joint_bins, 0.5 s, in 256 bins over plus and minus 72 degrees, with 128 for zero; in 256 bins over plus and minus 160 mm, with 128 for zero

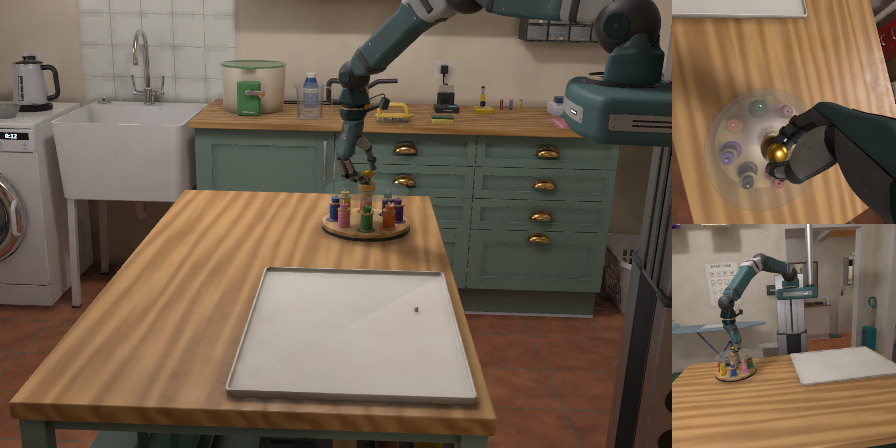R joints 32 75 56 49 -72, 558 -344 1009, -46 -38 -80, 62 51 -60, 26, tips 15 27 125, 24 68 125, 7 68 126. Torso joints 911. Base. Camera 399 1516 1469, 12 -94 -31, -99 -13 2

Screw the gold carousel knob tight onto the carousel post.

129 131 123 131 150 15 131 154 117 126 115 124 127 116 122 128 128 128 128
